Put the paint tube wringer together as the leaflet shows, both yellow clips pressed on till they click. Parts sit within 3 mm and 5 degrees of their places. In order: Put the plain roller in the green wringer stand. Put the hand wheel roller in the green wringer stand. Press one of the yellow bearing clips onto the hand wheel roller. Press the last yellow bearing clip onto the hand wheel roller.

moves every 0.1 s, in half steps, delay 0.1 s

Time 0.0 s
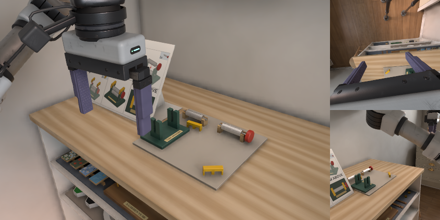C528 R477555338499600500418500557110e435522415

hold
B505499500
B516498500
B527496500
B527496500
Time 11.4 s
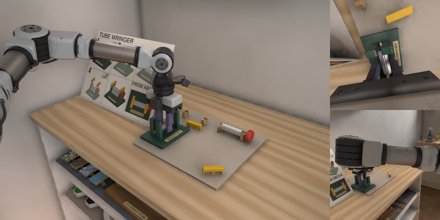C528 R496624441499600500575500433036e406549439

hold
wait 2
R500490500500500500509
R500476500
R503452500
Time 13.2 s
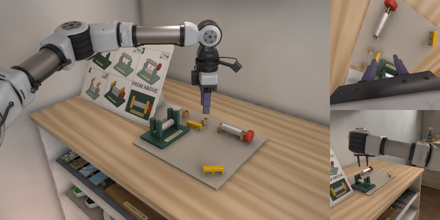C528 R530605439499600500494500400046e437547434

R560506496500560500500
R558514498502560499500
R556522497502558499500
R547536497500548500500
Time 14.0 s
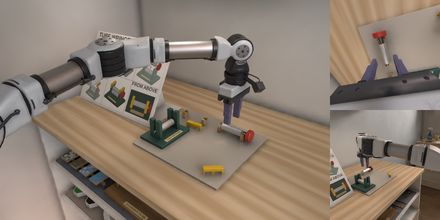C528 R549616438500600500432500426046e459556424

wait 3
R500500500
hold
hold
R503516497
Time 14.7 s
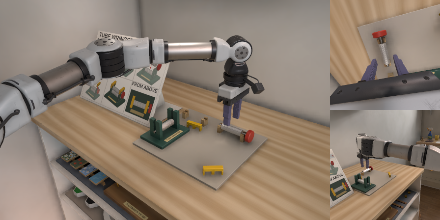C528 R549616438501600500433500426046e459557424

R506530495
R505536496
R502534499500498500500
R500530500
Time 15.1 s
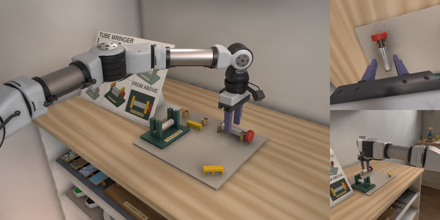C528 R550622437500600500433500426046e460559424

R500524500
R500512500
R500504500
hold
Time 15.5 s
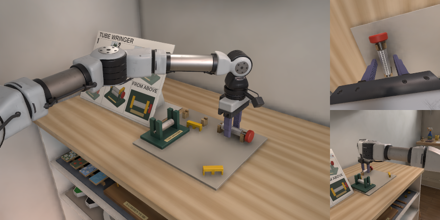C528 R550626437500600500433500426046e460562424

hold
R500500500500500500460
R500500500500500500460
R500500500500500500460
R500500500500500500463
hold
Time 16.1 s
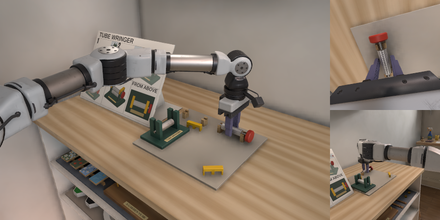C528 R550626437500600500433500426023e460562424

hold
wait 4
R500488500
R500472500
R496444501500498500500
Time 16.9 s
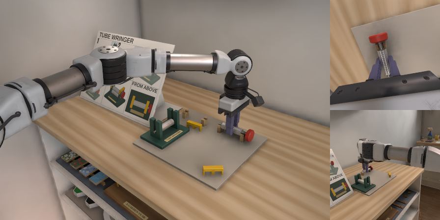C528 R550624437500600500433500426021e460560424

R486424502500492500500
R467426502500472500500
R450440503498452501500
R441456505498442501500
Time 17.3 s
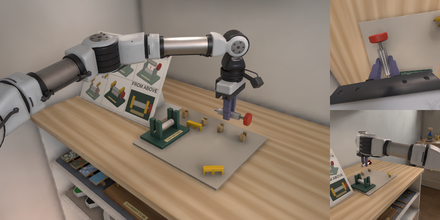C528 R545610438501600501445501417021e456554426

R437472503500438500500
R434482503499436498500
R430488504499436498500
R430492504500436500500
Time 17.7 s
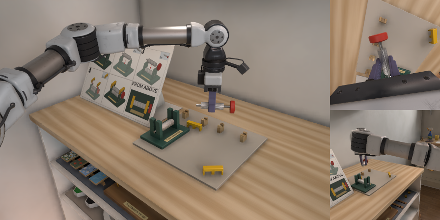C528 R529604439501600501495501400021e438547434

R433496504498436501500
R433498504498436501500e434492514
R430500504500438500500
R430502504500438500500
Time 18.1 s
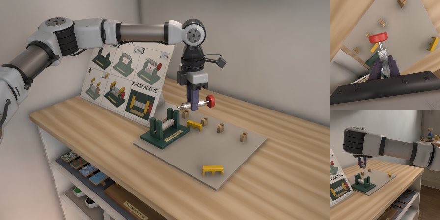C528 R514604440500600501542501409021e423544437

R430502504500438500500
R430504504500450500500
R431508506500464500500
R453512503500480500500
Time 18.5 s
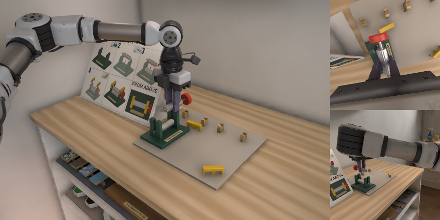C528 R501605441500600501571501429021e411542437

R477512501
hold
R498502501
hold
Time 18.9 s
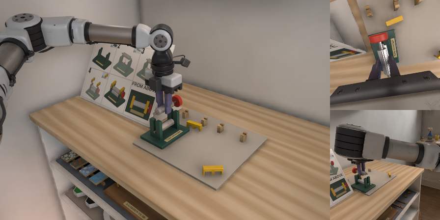C528 R496607441500600501575501434021e405542437

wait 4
R500506500498500501500
R500514500
R500518500498502501500
R502520499
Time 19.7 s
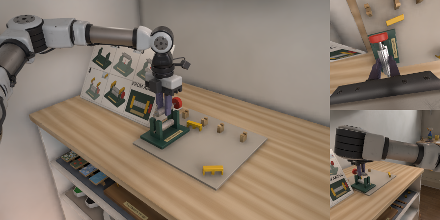C528 R496609441499600500575501433021e405543438

R502528499
R500534500
R500532500
R500524500
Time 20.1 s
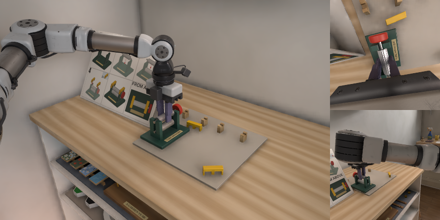C528 R496617441499600500574501433021e406547439

R499512498
hold
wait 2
R500500500500500500516
hold
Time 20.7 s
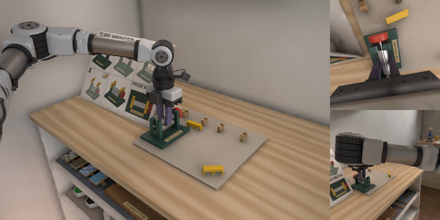C528 R496618441499600500574501433021e406547439

hold
hold
hold
hold
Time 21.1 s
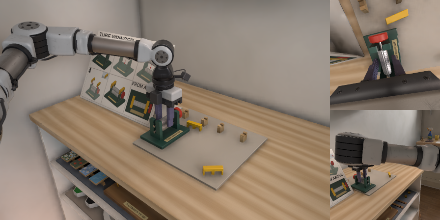C528 R496618441499600500574501433037e406547439

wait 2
R500488500500500500540
R503474500500500500540
R510452505500500500540
R522440510500498500540
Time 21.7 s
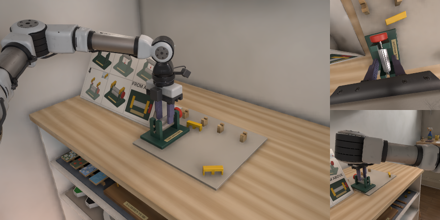C528 R496614441499600500574501433037e406546438

R551450520500496500540
R578472531500492500527
R591502536499488498500
R584528534500486500500
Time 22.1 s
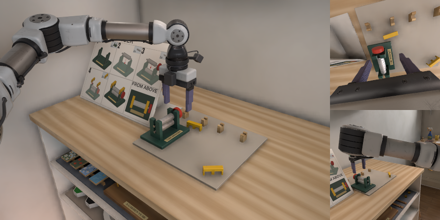C528 R512606447500600499578500437078e421544437

R558550522502488499500
R530560511502492499500
R511546507
R504526502
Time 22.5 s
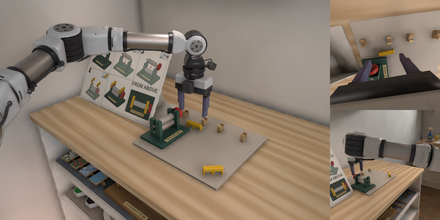C528 R520615450500600500582500442078e430549436

R500510500
hold
hold
hold
hold
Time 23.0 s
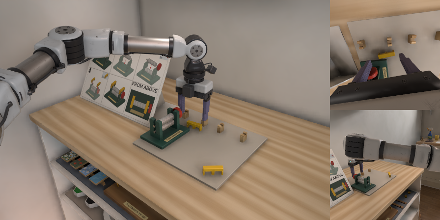C528 R520617451500600500582500442078e430551436

R503514497
R505530493
R503538495
R503536497
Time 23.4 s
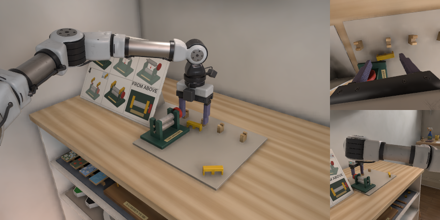C528 R521623450500600500582500442078e431553436

R502530499
R500524500
R498514501
hold
